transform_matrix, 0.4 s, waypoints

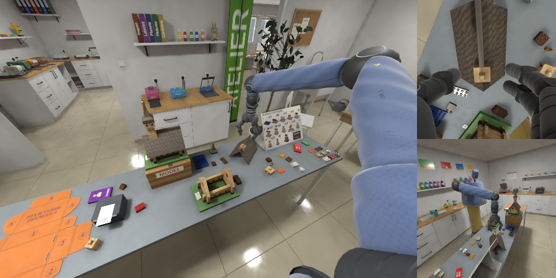R 857 -472 191, -4 -3 -100, -78 -62 5, 68, tips 0 -52 177, 15 38 178, -15 39 179. Base. Camera 142 -27 768, 77 -18 -61, -23 -97 0
matrix: 0.624 -0.780 -0.042 0.857 -0.782 -0.623 -0.026 -0.472 -0.006 0.049 -0.999 0.191; gripper: 0.068; thumb: 0.000 -0.052 0.177; index: 0.015 0.038 0.178; middle: -0.015 0.039 0.179
base: 0.000 0.000 0.000

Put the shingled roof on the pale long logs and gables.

matrix: 0.691 -0.722 -0.030 0.875 -0.723 -0.690 -0.029 -0.484 0.000 0.042 -0.999 0.171; gripper: 0.036; thumb: 0.000 -0.033 0.176; index: 0.015 0.025 0.177; middle: -0.015 0.025 0.178
